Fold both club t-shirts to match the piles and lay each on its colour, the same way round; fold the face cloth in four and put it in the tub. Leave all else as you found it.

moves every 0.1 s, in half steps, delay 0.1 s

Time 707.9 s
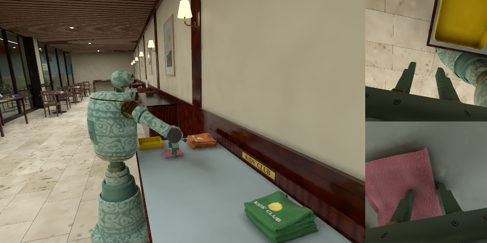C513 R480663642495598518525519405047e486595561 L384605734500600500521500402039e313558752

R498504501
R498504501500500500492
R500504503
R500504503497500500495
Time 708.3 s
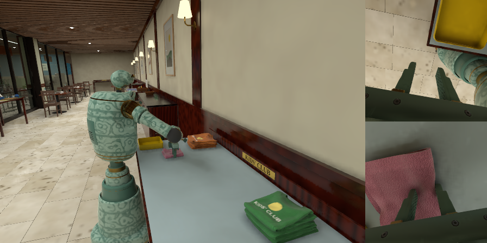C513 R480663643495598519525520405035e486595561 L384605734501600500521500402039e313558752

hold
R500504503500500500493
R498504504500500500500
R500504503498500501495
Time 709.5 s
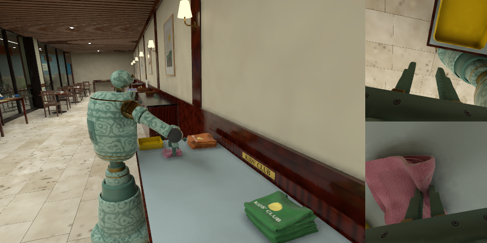C513 R480662645495598519525519405013e487596563 L384604734501600500521500402039e313558752

R498504504
R498506504500500500494
R500504503500500500494
R500504500500500500494
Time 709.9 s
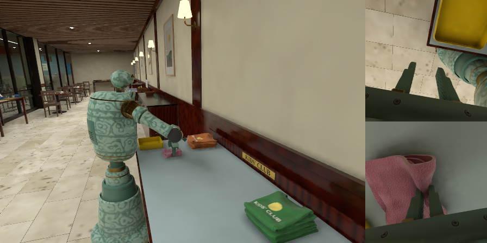C513 R480662645495598519524520405011e487596564 L384604734501600500521500402039e313558752

hold
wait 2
R499506498
R500506497497500500510
R501506494497500500504
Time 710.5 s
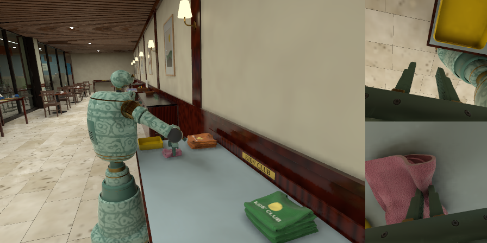C513 R480662645495598519524520405011e487596563 L384604734501600500521500402039e313558752

R501506494500500500508
R501506494500500500500
R500506493497500500508
R501504492
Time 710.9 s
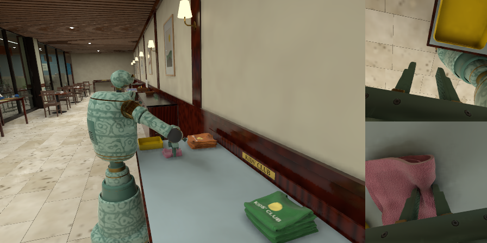C513 R480663644495598518524519405032e487596563 L384604734501600500521500402039e313558752

R501504492500500500507
R500504490
R501504492500500500505
R501504492
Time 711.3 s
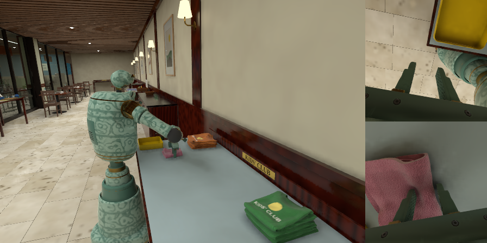C513 R480663643495598519524519405044e486595562 L384604734501600500521500402039e313558752

R501504494497500500503
R501504494
R501504494
hold
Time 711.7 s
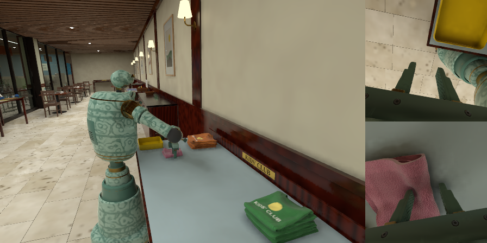C513 R480663642495598518524519405048e486595561 L384605734501600500521500402039e313558752

hold
hold
R500492497497500500503
R500480497497500500506
R500472497494500499500
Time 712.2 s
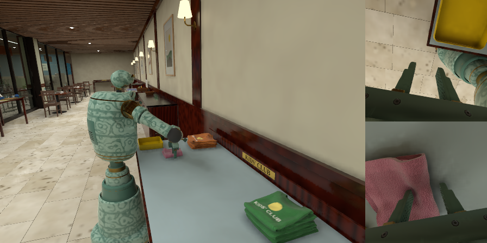C513 R480662642496598518524518405054e486595561 L384605734500600500521500402039e313558752

R498468501494500499526
R497470510493500498500
R495474516492500499516
R493482523492500499500
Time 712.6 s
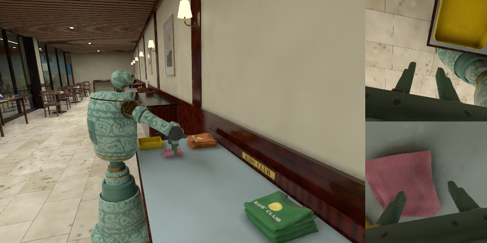C513 R480656643497599513524514404094e488592563 L384604734500600500521500402039e313558752

R492488526
R496494518497500500500
hold
hold
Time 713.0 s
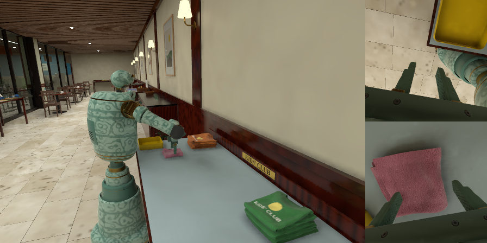C513 R479654647497599510524510404096e490592570 L384605734500600500521500402039e313558752

hold
hold
R496508505
R496516511502498499500
R496524511
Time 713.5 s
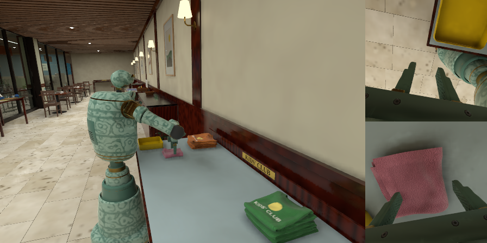C513 R479655648497599510525510404096e490593570 L384604734500600500521500402039e313558752

R498528507502498499500
R498528504
R500524500
R500514500
